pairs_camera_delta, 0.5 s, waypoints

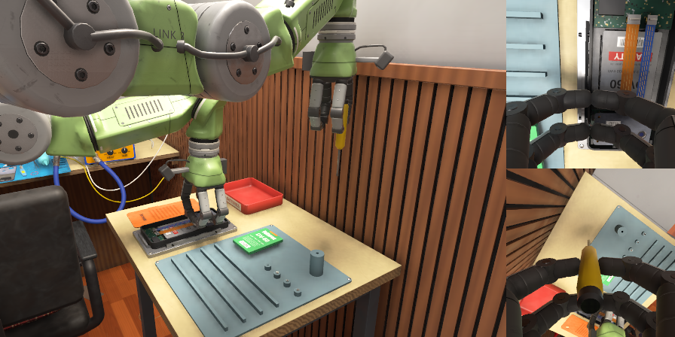R 134 -64 646, 0 94 33, -38 31 -87, 11, tips 19 -14 130, 18 13 131, -18 6 130, -18 -6 130. L -104 114 768, -5 95 30, -54 -28 79, 0, tips 18 7 130, 18 -6 129, -18 -8 131, -18 8 131. Base. Camera 1218, 0 -94 -34

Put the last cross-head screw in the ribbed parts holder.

R: position x=+0 y=+0 z=+0 grip=-11 thumb thumb_x=+0 thumb_y=+8 thumb_z=-5 index index_x=+0 index_y=-14 index_z=-8 middle middle_x=+0 middle_y=-11 middle_z=-8 ring ring_x=+0 ring_y=+11 ring_z=-7 | L: position x=+73 y=+29 z=-76 rotation rx=+0.0 ry=+0.0 rz=+0.2 grip=+1 thumb thumb_x=+0 thumb_y=-1 thumb_z=+0 index index_x=+0 index_y=+2 index_z=-1 middle middle_x=+0 middle_y=+3 middle_z=-2 ring ring_x=+0 ring_y=-3 ring_z=-2 | base forward=+0 left=+0 turn_left=+0.0
